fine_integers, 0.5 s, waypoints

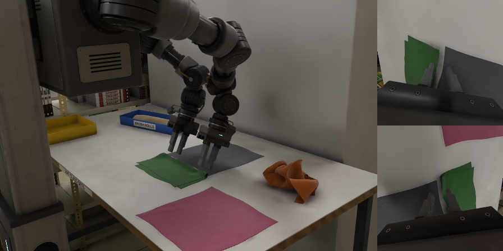R 444 -11 32, -44 1 -90, -90 3 44, 30. L 448 168 31, -44 2 -90, 90 -3 -44, 30. Base. Camera -288 -893 514, 58 76 -29, 79 -61 -4
44352,-1128,3172,19417,-19971,-4603,2955,44796,16791,3096,-19970,-19286,4511,2995,0,0,0

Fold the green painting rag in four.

46291,-1961,6700,20500,-21050,-2904,3355,45339,16029,7436,-22644,-19133,2696,3595,11,0,-2
